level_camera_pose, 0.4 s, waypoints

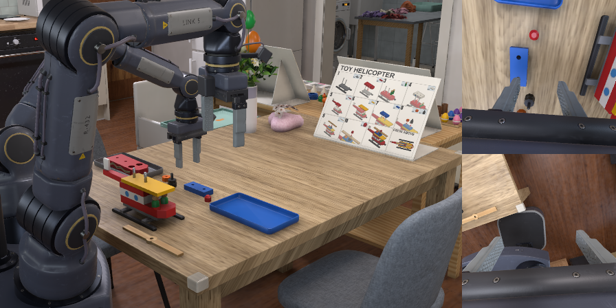R -16 336 1124, 0 100 0, 50 0 -87, 110. L -125 582 1658, 0 100 -1, -70 -1 -71, 55. Base. Camera 693, 0 32 95, 100 0 0
R496584531500600500550500413110 L469646665500600499430499429055 B500500500

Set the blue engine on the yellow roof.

L475660674500600500430500429056 B500501500
